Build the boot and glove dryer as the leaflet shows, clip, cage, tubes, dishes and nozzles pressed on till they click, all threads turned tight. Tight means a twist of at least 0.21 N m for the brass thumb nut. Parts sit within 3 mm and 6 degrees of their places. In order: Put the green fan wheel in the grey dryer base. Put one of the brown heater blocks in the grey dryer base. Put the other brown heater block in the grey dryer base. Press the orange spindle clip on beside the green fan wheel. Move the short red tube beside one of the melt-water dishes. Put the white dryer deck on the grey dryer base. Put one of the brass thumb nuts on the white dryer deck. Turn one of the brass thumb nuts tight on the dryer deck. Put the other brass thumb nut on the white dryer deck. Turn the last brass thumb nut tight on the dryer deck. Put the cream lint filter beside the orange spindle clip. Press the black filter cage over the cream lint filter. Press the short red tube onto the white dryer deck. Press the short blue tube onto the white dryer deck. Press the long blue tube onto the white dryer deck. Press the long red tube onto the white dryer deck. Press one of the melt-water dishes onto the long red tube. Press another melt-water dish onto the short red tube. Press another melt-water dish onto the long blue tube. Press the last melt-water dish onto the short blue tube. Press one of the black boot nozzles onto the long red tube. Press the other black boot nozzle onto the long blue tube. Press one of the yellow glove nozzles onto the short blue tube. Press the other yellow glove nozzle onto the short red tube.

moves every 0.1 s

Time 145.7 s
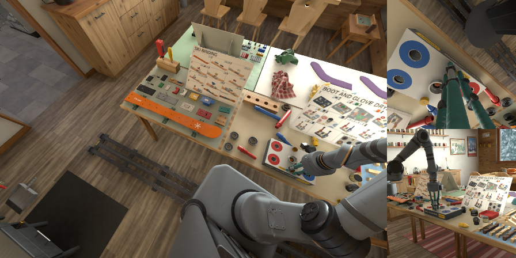C565 R636691279499600499437499422025e627560268

R501500500500550500500e500499499
R501500500500549500500
R501500500500549500500
R501500500500550500500
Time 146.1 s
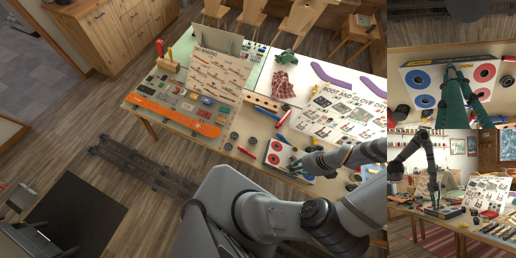C565 R636691279499600499401499487025e627559269

R501500500500546500500e502499502
R501500499500528500500
R500500499500510500500
hold
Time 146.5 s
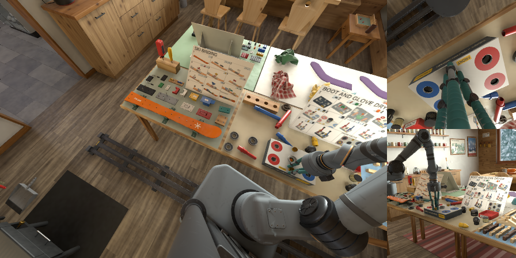C565 R636691279499600500403499522025e628559269

hold
R500500499500499500510
hold
R500500500500500500500
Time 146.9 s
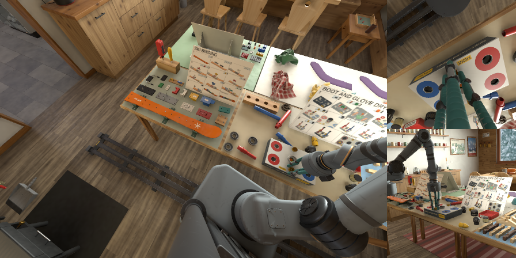C565 R636691279499600500402499522035e628559269

R500500500
R500500500500497500500
R500500500500479500500
R500500500500460500500
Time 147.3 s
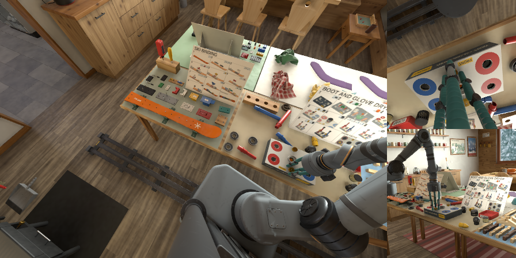C565 R636691279499600499400499500035e628559269

R500500500500452500500
R500500500500450500500
R500500500500450500500
R500500500500451500500
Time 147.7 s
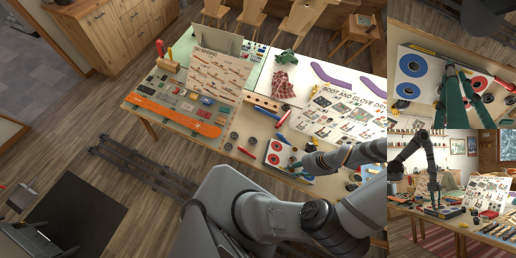C565 R636691279499600499428499431035e627560268

R500500500500451500500
R500500500500450500500e496501494
R500500500501451500500
R500499500501451500500
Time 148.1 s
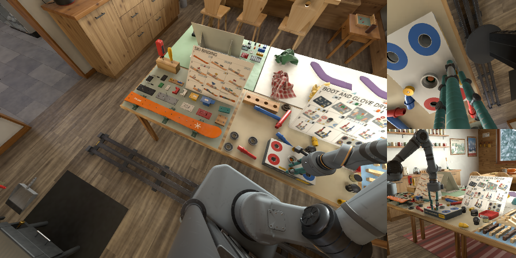C565 R636691279499600500496500400035e626560267

R500500501500451500500
R500500501500451500500
R500500500500450500500
R500500499500450500500
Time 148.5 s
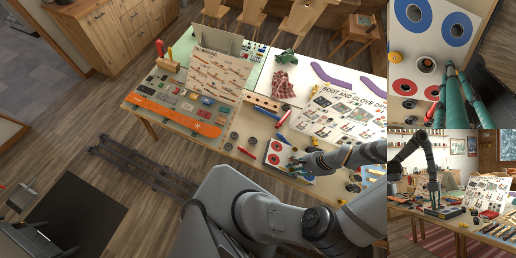C565 R636691279500600500566500425035e626560266

R500500500500451500500
R500500500500451500500
R500500500500451500500
R500500500500451500500
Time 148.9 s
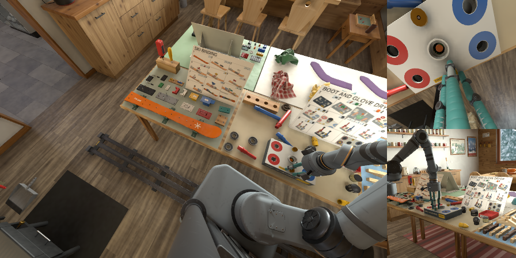C565 R636691279499600500600501491035e625560265

R500500500500450500500
R500500500500450500500
R500500500500451500500
R500500500500451500500
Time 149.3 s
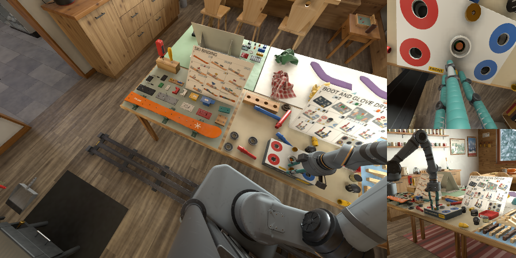C565 R636691279499600500578501562035e625561264

R500500500500450499500
R500500500500450499500
R500500500500451500500
R500500500500454500500
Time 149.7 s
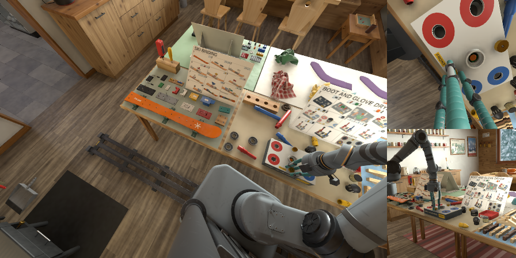C565 R636691279499600500514500599035e625561264

R500500500500472500500
R500500500500491500500
hold
R500500500500500500479
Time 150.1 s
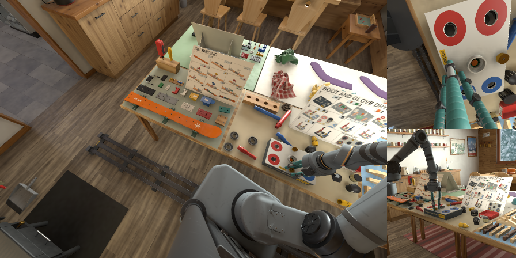C565 R636691279499600500497500600035e625561264

hold
hold
hold
hold
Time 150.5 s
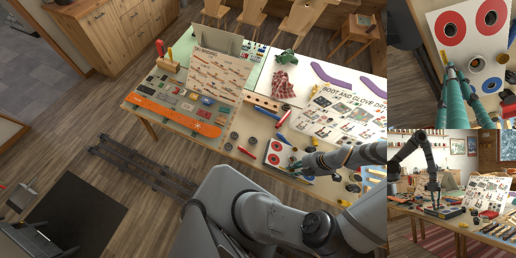C565 R636691279499600500497500600026e625561264

hold
hold
hold
R501500500500504500500
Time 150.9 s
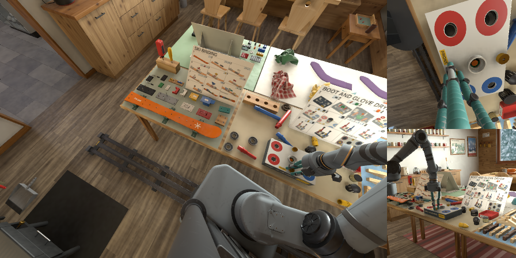C565 R636691279499600500498500600025e625561264

R501500500500521500500
R501500500500540500500
R500500500500548500500e500500501
R500500500500549500500
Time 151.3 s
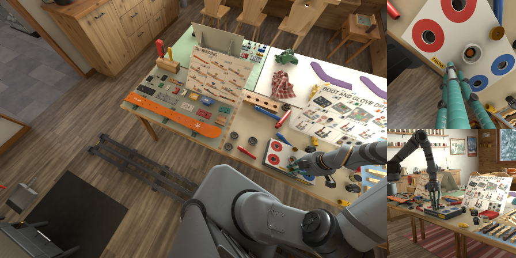C565 R636691279499600500554500584025e625561264

R500500500500550500500
R500500500500550500500e499501499
R500500500500549501500
R500500500500549501500
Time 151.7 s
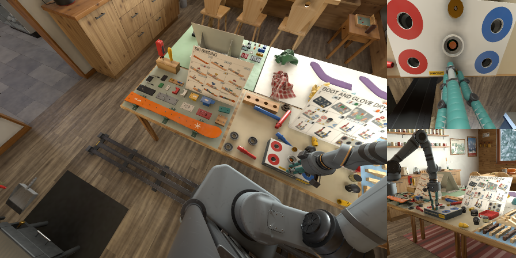C565 R636691279500600500597500523025e625561265

R500500500500550500500
R500500500500550500500
R500500500500549501500
R500500500500549501500
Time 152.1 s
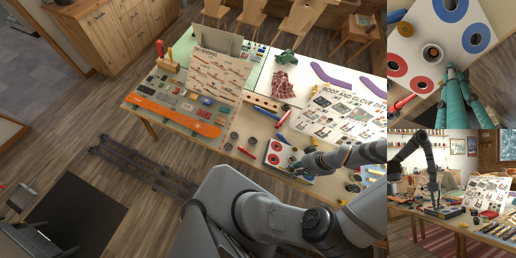C565 R636691279500600500586500449025e626561266

R500500500500550500500
R499500500500550500500e499501500
R499500500500550501500
R500500500500549500500
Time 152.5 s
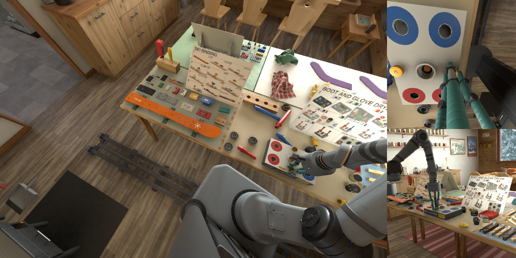C565 R636691279500600499527499404025e626560266

R500500500500549500500
R500500500500550500500
R500500501500550500500
R500500501500549500500
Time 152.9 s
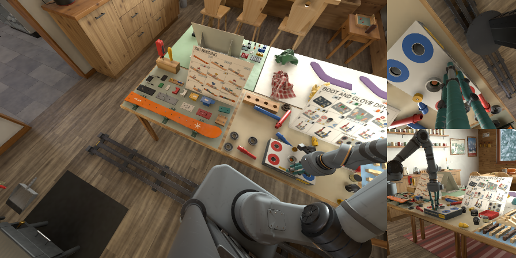C565 R636691279500600499453499412025e626560267

R500500501500549500500
R500500501500550500500
R500500501500549500500
R500500501500549500500
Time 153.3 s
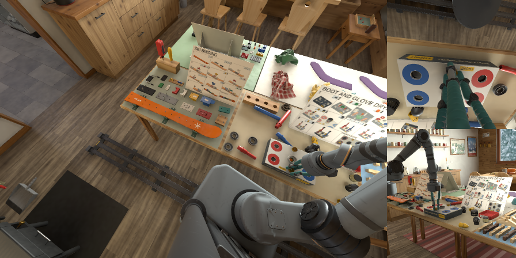C565 R636691279499600499405499469025e627560268

R500500501500549500500e499499499
R500500501500546500500
R500500501500529500500
hold
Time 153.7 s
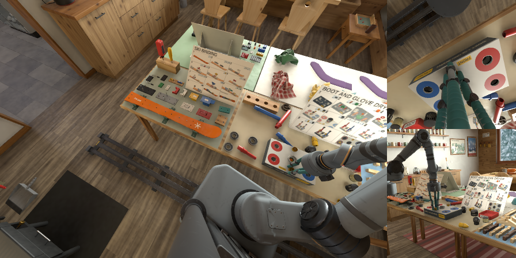C565 R636691279499600499402499522025e627560269

hold
hold
R501500501500500500510
hold
hold
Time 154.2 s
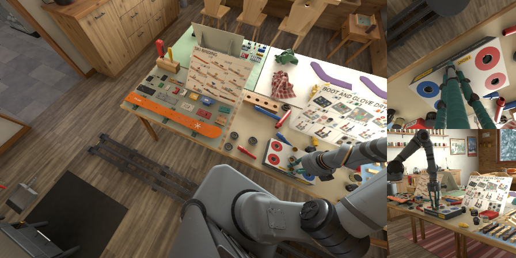C565 R636691279499600499403500523031e627560269

hold
R499500499500488500500
R499500499500468500500
R500500500500454500500
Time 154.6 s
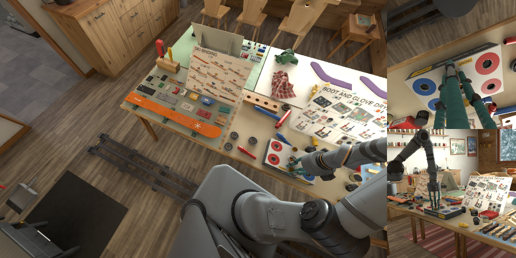C565 R636691279499600499400499499035e627560268

R500500500500451500500e497502495
R500500500500451500500
R500500499501450500500
R500500500500451500500
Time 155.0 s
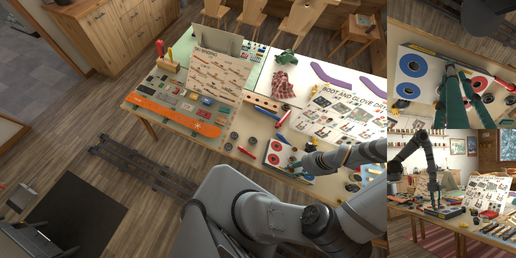C565 R636691279500600500428499430035e626560267

R500500500500451500500
R500500501500450500500
R500500500500450500500e497501495
R500500500500451500500
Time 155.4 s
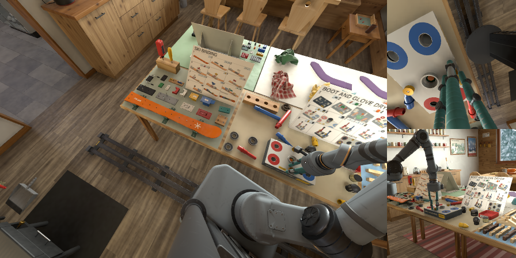C565 R636691279500600499497499400035e625560266

R500500499500451500500
R500500500500451500500
R500500500500451501500
R500500500500450500500
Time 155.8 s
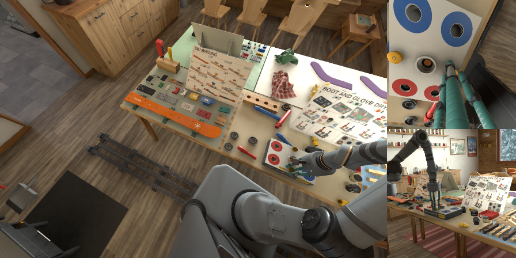C565 R636691279499600500566500425035e625560265

R500500500500450500500
R500500500500451500500
R500500500500451500500
R500500500500450500500
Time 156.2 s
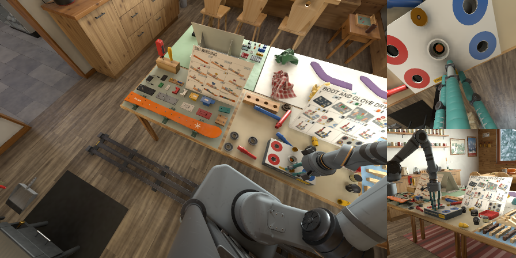C565 R636691279499600500600501492035e625561264

R500500500500450500500
R500500500500451500500
R500500500500451500500
R500500500500450499500
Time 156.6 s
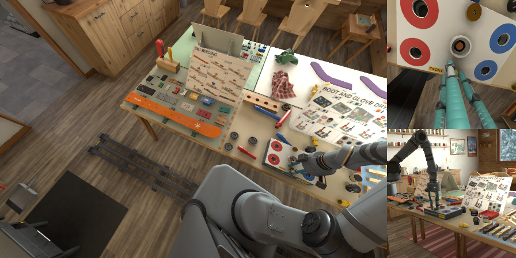C565 R636691279499600500578501563035e625561264

R500500500500450499500
R500500500500451500500
R500500500500451500500
R500500500500462500500
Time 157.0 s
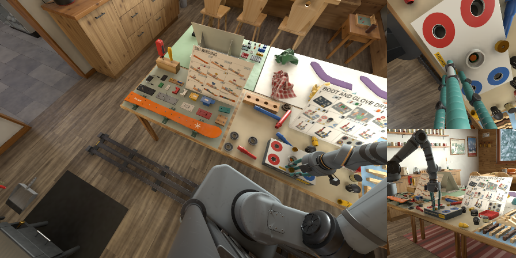C565 R636691279499600500512500599035e624561264

R500500500500482500500
hold
hold
R500500499500500500479
